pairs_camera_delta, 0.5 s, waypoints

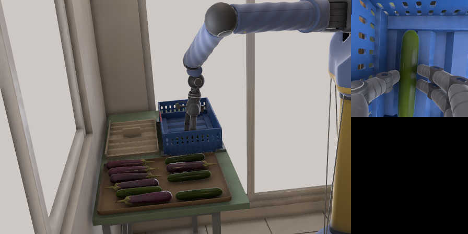R 70 90 2023, -9 97 23, -7 -23 97, 30, tips 0 -29 176, 15 22 178, -15 24 178. Base. Camera 1765, -7 -92 -38

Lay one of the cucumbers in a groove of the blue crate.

position x=+1 y=+0 z=-1 grip=+8 thumb thumb_x=+0 thumb_y=-2 thumb_z=+0 index index_x=+0 index_y=+6 index_z=+0 middle middle_x=+0 middle_y=+5 middle_z=+0 | base forward=+0 left=+0 turn_left=+0.0
